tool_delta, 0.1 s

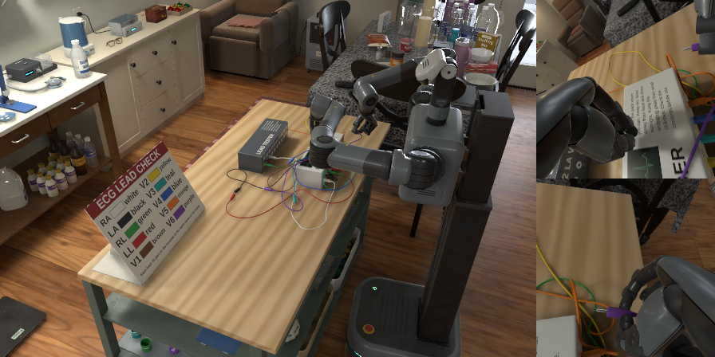R 382 1029 1819, -42 91 -1, 77 37 52, 0, tips 17 33 108, 25 54 109, 6 45 63, -14 43 56. L 214 1003 1761, 1 100 -1, -1 -1 -100, 0, tips 16 -42 122, 24 -52 125, 6 -51 125, -13 -51 121. Base. Camera 1129, 0 57 82, 100 0 0

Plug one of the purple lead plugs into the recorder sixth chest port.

R500515500487513527500t502512495i499488492m500500501r500500501 L500500500t501498499i500502500m500502499r500500500 B500500500
